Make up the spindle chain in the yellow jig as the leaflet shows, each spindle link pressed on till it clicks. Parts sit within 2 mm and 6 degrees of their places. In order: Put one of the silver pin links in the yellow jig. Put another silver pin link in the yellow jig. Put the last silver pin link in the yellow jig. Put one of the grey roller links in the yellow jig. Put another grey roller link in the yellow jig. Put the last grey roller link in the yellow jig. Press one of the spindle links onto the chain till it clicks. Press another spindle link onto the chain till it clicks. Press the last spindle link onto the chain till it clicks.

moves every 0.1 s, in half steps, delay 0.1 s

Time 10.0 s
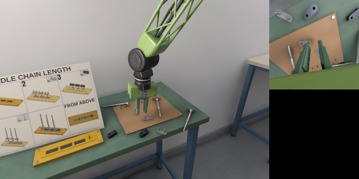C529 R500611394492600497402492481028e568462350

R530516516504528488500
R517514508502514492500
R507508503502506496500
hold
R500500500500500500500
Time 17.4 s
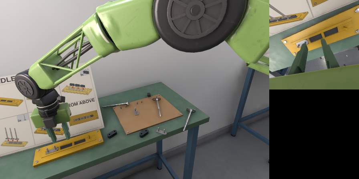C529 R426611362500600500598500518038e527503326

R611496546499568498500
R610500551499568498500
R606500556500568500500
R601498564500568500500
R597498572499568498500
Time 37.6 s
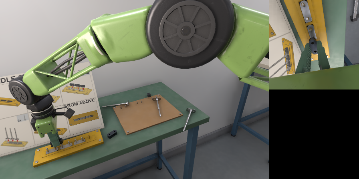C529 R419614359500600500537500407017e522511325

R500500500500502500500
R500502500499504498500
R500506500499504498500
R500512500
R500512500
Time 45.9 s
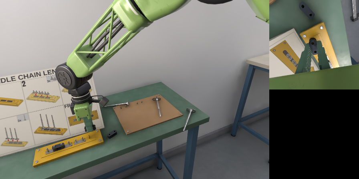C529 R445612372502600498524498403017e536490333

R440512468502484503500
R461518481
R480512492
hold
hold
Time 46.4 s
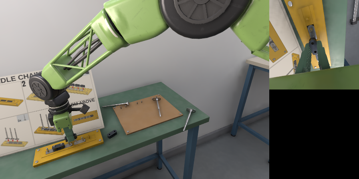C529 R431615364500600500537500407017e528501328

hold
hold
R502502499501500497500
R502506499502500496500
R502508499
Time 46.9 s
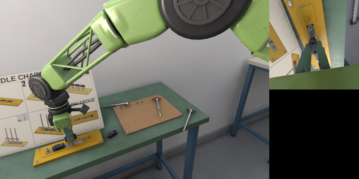C529 R431615364501600501537500407017e528501328

R502510499
R500510500
R500512500
R500510500
R500510500
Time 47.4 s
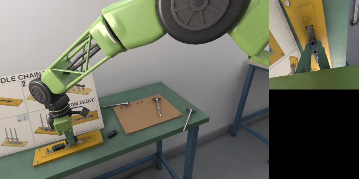C529 R431618364502600501537500407017e527502328

R500512500
R500512500
R500510500
R500508500
R500504500
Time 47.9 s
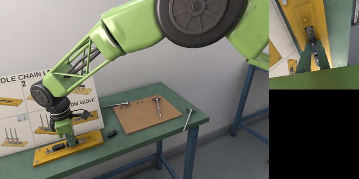C529 R431621364502600501537501407017e526504328

R500502500
hold
hold
R500502500500500500510
R500502500500500500507
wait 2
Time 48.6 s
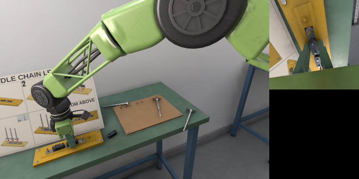C529 R431621364501600501537500407024e526504328

R501486502
R503462501
R527448508500492500507
R567452520500480500500
R602470533498472501500
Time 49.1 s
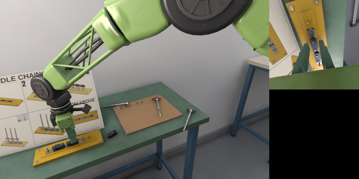C529 R435614365501600501541501409031e529499328

R619484538498468501500
R617500537498468501500
R603510532498472501500
R576522523499478498500
R546530515499488498500
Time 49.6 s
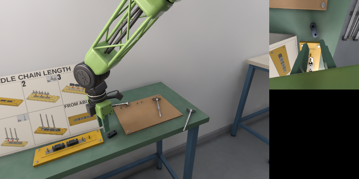C529 R464612374499600500564501423031e545478334

R522530507
hold
hold
hold
R499516503502500499494
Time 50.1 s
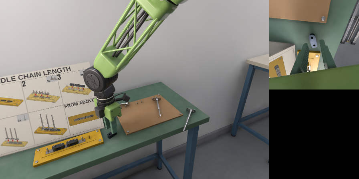C529 R468617375500600500567500426031e547478337

R498532504
R498538504
R501528502
R500516500
hold
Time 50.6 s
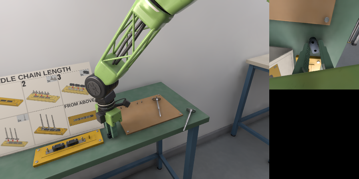C529 R468623376500600500567500426025e544482338

hold
R502500499500500500484
hold
R500500500
hold
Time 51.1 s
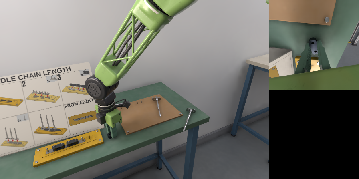C529 R468624376500600500567500426017e544482338

hold
hold
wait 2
R500480500
R496458498500502500500
R478444493500512500500
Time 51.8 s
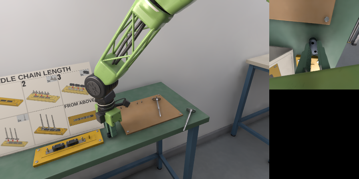C529 R468621376500600500567500425017e544481338

R455446487500524500500
R429462480500530500500
R416480475500534500500
R417500477500532500500
R431506479499526503500
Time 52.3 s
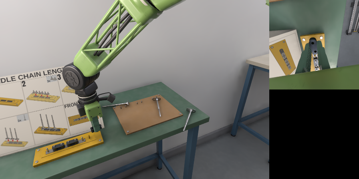C529 R452612371501600500547500412017e541483333

R451510485499516503500
R471518493
R486512497500502500500
R496504498
hold
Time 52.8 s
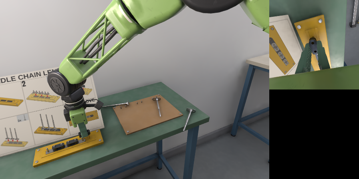C529 R442614369500600500537500407017e534492331

R500500500
hold
R501502502501498502500
R503504501501496502500
R503506501
R500510500
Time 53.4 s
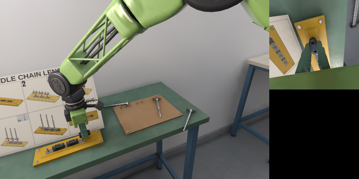C529 R443615369499600501539501408017e535491331

R500512500
R500512500
R500512500
R500512500
R500512500
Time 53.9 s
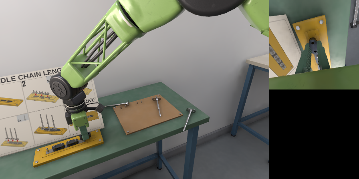C529 R443618369500600501539501408017e534493331

R500510500
R500510500
R500508500
hold
hold
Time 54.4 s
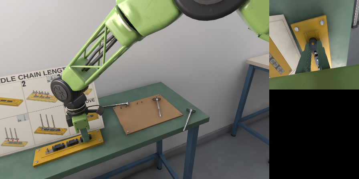C529 R443620369500600501539501408017e533494332

hold
hold
R500500500500500500510
R500500500500500500507
hold
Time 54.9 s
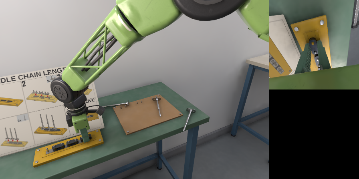C529 R443620369500600501539501408027e533494332

hold
R500496500
R500478500
R507458503
R536452521500506500500
